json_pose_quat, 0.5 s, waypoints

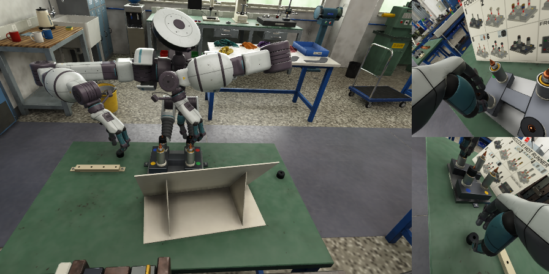R 587 -261 65, 0 0 -100, 64 77 0, 39, tips 21 29 153, 34 88 155, 9 88 154. L 603 55 122, -1 0 -100, -58 -81 0, 25, tips 22 -37 152, 34 -82 154, 9 -82 154. Base. Camera 1422 32 717, -81 9 -58, 7 100 6
{"right": {"position": [0.587, -0.261, 0.065], "rotation": [0.002, -0.342, -0.940, 0.000], "gripper": 0.039, "thumb": [0.021, 0.029, 0.153], "index": [0.034, 0.088, 0.155], "middle": [0.009, 0.088, 0.154]}, "left": {"position": [0.603, 0.055, 0.122], "rotation": [0.000, -0.952, 0.305, 0.004], "gripper": 0.025, "thumb": [0.022, -0.037, 0.152], "index": [0.034, -0.082, 0.154], "middle": [0.009, -0.082, 0.154]}, "base": [0.000, 0.000, 0.000]}

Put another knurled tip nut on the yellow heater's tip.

{"right": {"position": [0.587, -0.260, 0.065], "thumb": [0.022, 0.028, 0.154], "index": [0.034, 0.088, 0.154]}, "left": {"position": [0.602, 0.057, 0.121], "rotation": [-0.004, -0.671, 0.741, 0.000], "gripper": 0.009, "thumb": [0.022, -0.049, 0.149], "index": [0.032, -0.074, 0.152], "middle": [0.008, -0.073, 0.152]}}
